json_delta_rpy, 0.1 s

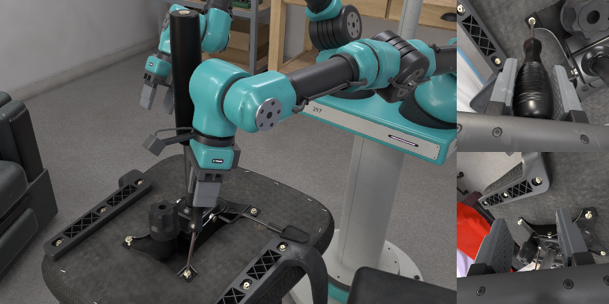R 713 -260 973, 48 -1 -88, -86 21 -47, 49. L 876 53 967, 23 -4 -97, -54 -84 -9, 34. Camera 1319 519 1450, -63 -57 -53, -67 74 0

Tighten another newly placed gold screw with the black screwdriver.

{"right": {"position": {"x": 0.1, "y": 0.0, "z": 0.0}}, "left": {"position": {"x": 0.2, "y": -0.3, "z": 0.0}, "rotation": {"roll": -2.7, "pitch": 0.7, "yaw": 11.3}, "grip": 0.01}}
